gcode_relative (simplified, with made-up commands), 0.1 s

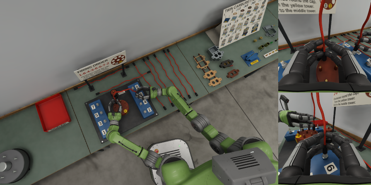R 602 249 141, 18 98 -8, 98 -18 1, 2, tips 18 -8 148, 18 10 148, -18 12 146, -18 -10 145. L 563 420 161, 96 -22 -16, -22 -98 -1, 3, tips 18 6 148, 18 -12 148, -18 -10 146, -18 9 146. Base. Camera 206 356 1354, 31 -9 -95, -21 -98 3

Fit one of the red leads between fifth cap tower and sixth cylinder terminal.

T1 G91 G1 X0.0 Y0.2 Z-1.1 A0.0 B0.0 C0.0 S0.0
T2 G91 G1 X0.0 Y0.0 Z0.0 A0.0 B0.0 C0.0 S0.0
